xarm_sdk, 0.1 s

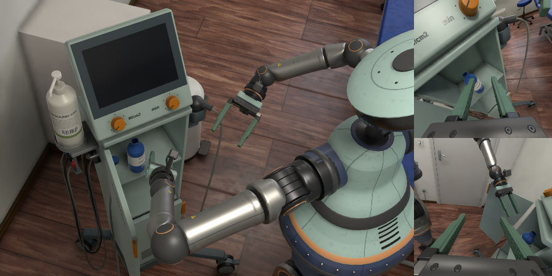R 394 148 1039, -42 85 -32, 86 49 16, 80. L 456 345 985, 77 -37 -52, -57 -77 -29, 38. Camera -436 805 2414, 49 -35 -80, -51 -86 5
right.set_servo_cartesian([394.0, 147.8, 1039.1, 153.3, -69.0, 144.9])
right.set_gripper_position(850)
left.set_servo_cartesian([455.8, 345.2, 984.6, -150.7, -53.3, -61.0])
left.set_gripper_position(409)

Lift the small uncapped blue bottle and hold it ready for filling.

right.set_servo_cartesian([392.7, 165.9, 1007.8, 150.7, -75.6, 140.9])
left.set_servo_cartesian([465.5, 350.4, 967.1, -157.1, -58.7, -49.1])
